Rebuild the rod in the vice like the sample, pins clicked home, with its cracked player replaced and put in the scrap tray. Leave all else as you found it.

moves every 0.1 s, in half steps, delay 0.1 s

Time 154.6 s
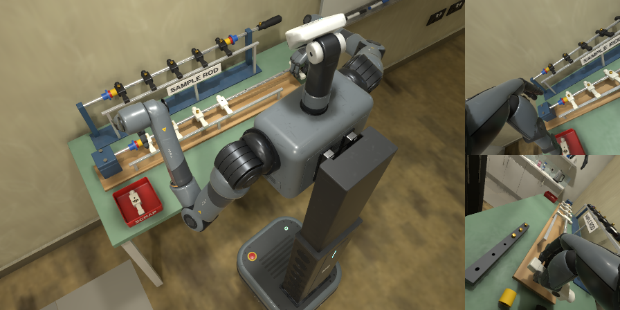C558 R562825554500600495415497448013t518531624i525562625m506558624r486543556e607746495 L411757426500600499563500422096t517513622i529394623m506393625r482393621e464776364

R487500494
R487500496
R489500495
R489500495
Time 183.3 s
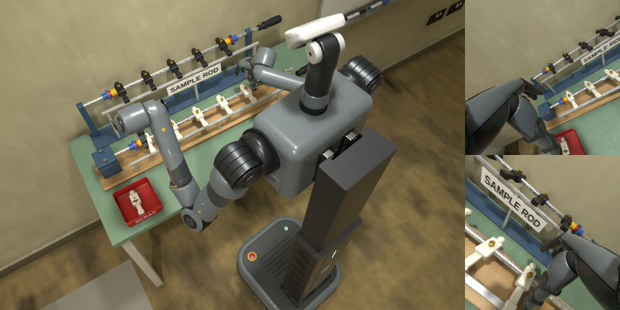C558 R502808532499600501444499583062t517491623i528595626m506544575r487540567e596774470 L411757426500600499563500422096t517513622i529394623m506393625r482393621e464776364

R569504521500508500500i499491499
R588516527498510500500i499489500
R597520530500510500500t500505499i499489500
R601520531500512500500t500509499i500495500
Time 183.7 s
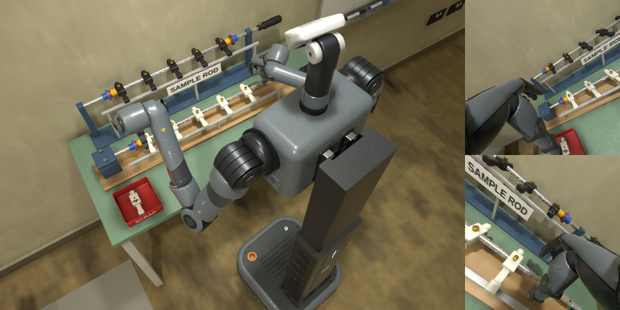C558 R518809537499600501448499586043t517503624i527581625m506544575r487540567e605772467 L411757426500600499563500422096t517513622i529394623m506393625r482393621e464776364

R601520533500512500500t500510500i500496500
R599520532500510500500t500510500
R599520532500510498500t500501500i500495499
R599520532500512498500t501510499i499486497m500500498r500500498
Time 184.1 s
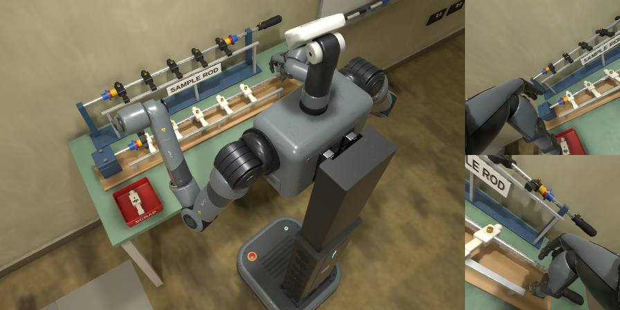C558 R539814544499600501455499590030t517514624i526576625m506544575r487540567e617769461 L411757426500600499563500422096t517513622i529394623m506393625r482393621e464776364

R599520532500512500500t500501500i500501500m500501500r500499500
R599526530500512500500t500501500i500502501m500500501r500500501e538478483
R594532528500512500500t499500500i501507501m500500501r500500501
R590542529500510500500
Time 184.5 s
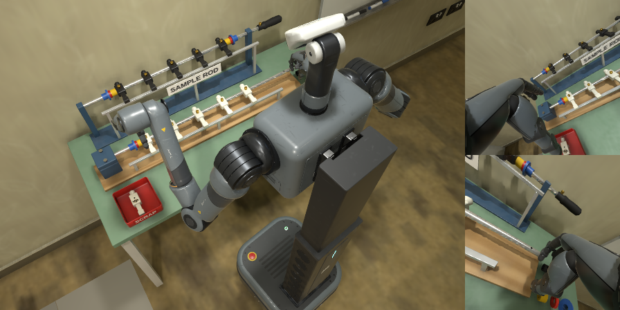C558 R561819551499600501464499593026t517516624i526573625m506544575r487540567e625765457 L411757426500600499563500422096t517513622i529394623m506393625r482393621e464776364

R580550526500508500500t500501500i500502500
R561546518502506498500
R540534511502504498500
R519518506
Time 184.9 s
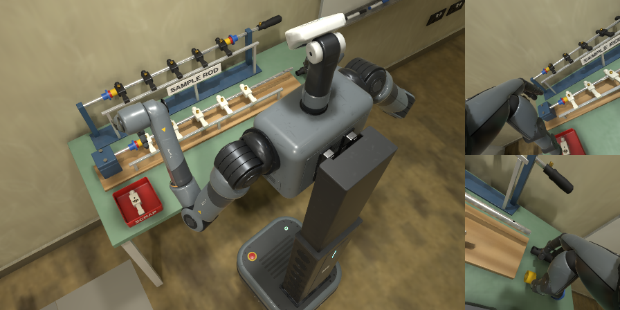C558 R576829556499600501468499595026t517517624i526575625m506544575r487540567e628763455 L411757426500600499563500422096t517513622i529394623m506393625r482393621e464776364

R504504501500502500500
hold
hold
hold
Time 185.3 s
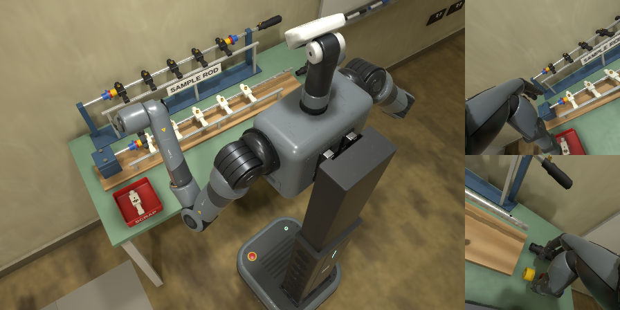C558 R577830556500600501470499595026t517517624i526575625m506544575r487540567e628764455 L411757426500600499563500422096t517513622i529394623m506393625r482393621e464776364

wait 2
R500518502500498500500
R498536502500496500500
R498544502500494500500
R498544502
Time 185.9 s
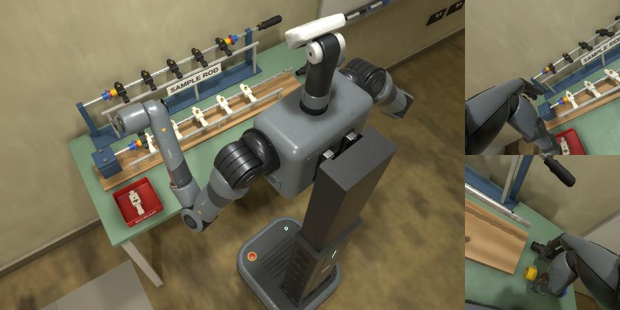C558 R577834556500600501468499595026t517517624i526575625m506544575r487540567e627764456 L411757425500600499563500422096t517513622i529394623m506393625r482393621e464776364

R500538502502498500500
R500530500
R500518500
R500506500
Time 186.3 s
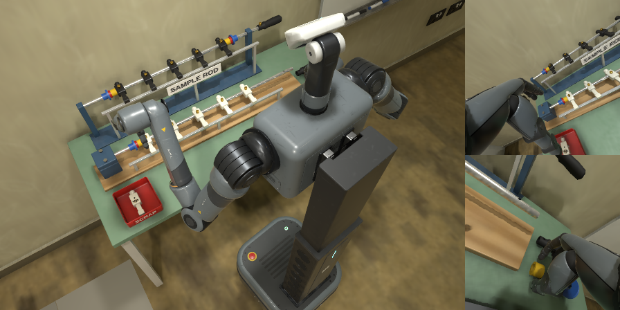C558 R577842557500600501466499594026t517517624i526575625m506544575r487540567e624767457 L411757426500600499563500422096t517513622i529394623m506393625r482393621e464776364

hold
hold
R500502500t500503500i500498500
Rt500509500i499492500
R500502500t500512500i499489500
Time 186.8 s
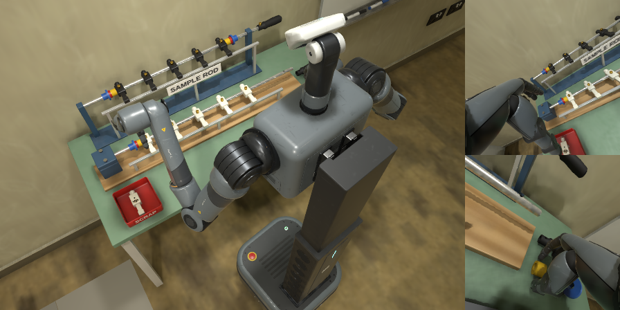C558 R577843557500600501466499594024t517519624i526574625m506544575r487540567e623767457 L411757426500600499563500422096t517513622i529394623m506393625r482393621e464776364

Rt500511500i499489500
Rt500502500i500498500
Rt501507498i500493498m500500498r500500498
Rt502514496i499486495m500500497r500500497
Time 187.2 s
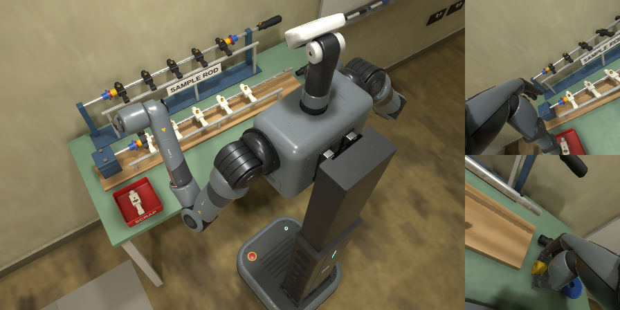C558 R577843557500600501466499594013t517526624i525567625m506544575r487540567e623767457 L411757426500600499563500422096t517513622i529394623m506393625r482393621e464776364

Rt502517495i499483494m500500497r500500497
Rt502517495i499482494m500500497r500500497
Rm500500497r500500497
R500496500m500500497r500500497
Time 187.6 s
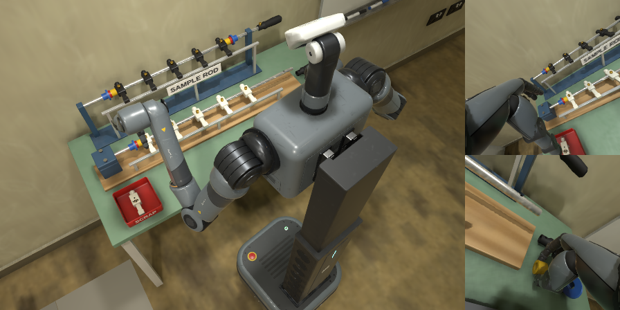C558 R577843557500600501466499594009t515529623i525565624m506544571r487540563e623767457 L411757426500600499563500422096t517513622i529394623m506393625r482393621e464776364

R496478502m500500497r500500497
R491458509
R473446528500502500500t505516495m500500497r500501497
R455444544
